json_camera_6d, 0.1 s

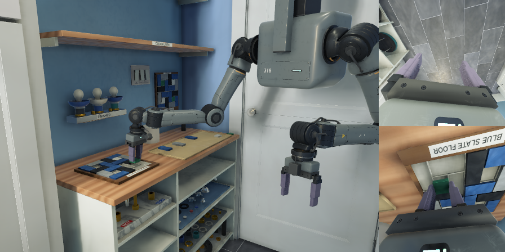R -259 149 1302, -12 95 28, -52 18 -83, 36. L 353 228 885, -4 99 12, 57 12 -81, 94. Base. Camera 465, 0 -98 -21
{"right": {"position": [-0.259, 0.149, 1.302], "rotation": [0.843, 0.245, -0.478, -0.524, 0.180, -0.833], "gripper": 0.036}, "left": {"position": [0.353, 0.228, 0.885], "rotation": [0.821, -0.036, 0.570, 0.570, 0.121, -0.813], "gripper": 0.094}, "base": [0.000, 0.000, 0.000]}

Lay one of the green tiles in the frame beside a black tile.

{"right": {"position": [-0.258, 0.153, 1.303], "rotation": [0.843, 0.245, -0.478, -0.524, 0.180, -0.832], "gripper": 0.026}, "left": {"position": [0.353, 0.228, 0.885], "rotation": [0.821, -0.036, 0.570, 0.570, 0.121, -0.813], "gripper": 0.094}, "base": [0.000, 0.000, 0.000]}
